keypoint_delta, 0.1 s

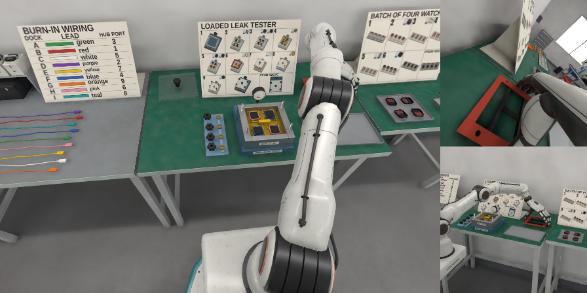R 492 658 800, 1 100 -1, 100 -1 10, 136, tips 22 -33 164, 30 163 168, 6 163 169, -18 165 165, -40 157 139. Base. Head -6 54. Camera 674, 0 81 59, 100 0 0

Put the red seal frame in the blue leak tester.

R500502500497499500497503499t500508504i500494503m500498501r500494503l500498502 E500500
